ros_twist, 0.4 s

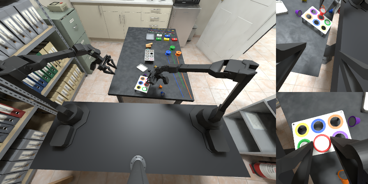R 354 -65 100, 19 47 -86, 95 -31 4, 36. L 350 189 207, -13 -65 -75, -98 0 17, 66. Camera -138 2 692, 54 2 -84, 3 -100 0

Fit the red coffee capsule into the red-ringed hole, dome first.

right_twist: {linear: {x: -0.026, y: 0.000, z: -0.024}, angular: {x: 0.00, y: 0.00, z: 0.02}}
right_gripper: {position: 0.032}
left_twist: {linear: {x: 0.000, y: 0.000, z: 0.000}, angular: {x: 0.00, y: 0.00, z: 0.00}}
left_gripper: {position: 0.066}
